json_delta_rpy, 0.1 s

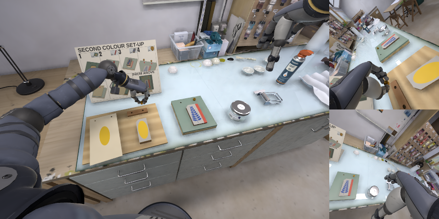R 537 -151 422, 0 0 -100, 100 0 0, 96, tips 15 -12 123, 21 106 124, 4 106 125, -13 107 122, -28 104 102. L 564 261 94, 0 0 -100, -49 87 0, 9, tips 16 -36 124, 24 -60 125, 6 -59 125, -10 -42 56, -22 -42 51. Base. Camera 124 20 619, 61 16 -77, 26 -97 0

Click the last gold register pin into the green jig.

{"left": {"position": {"x": 2.6, "y": -4.4, "z": 0.2}, "rotation": {"roll": 0.0, "pitch": 0.0, "yaw": 1.0}, "grip": 0.00}}
